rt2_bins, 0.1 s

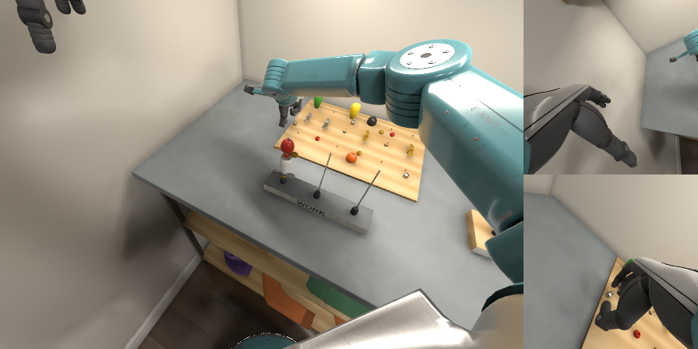R 682 -301 885, 3 -5 -100, 62 -79 6, 20, tips 17 23 106, 17 71 108, 6 44 74. L 500 92 1245, 3 14 -99, -100 6 -2, 96, tips 15 12 123, 21 -106 124, 4 -106 125. Base. Head -19 50. Camera 153 -25 1325, 60 -21 -77, -33 -95 0

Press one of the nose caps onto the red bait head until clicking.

0 128 128 128 128 128 128 202 128 128 128 128 128 128 128 128 128 128 128 128 128 128 128 0 128 128 128 128 128 128 128 128 128 128 128 128 128 128
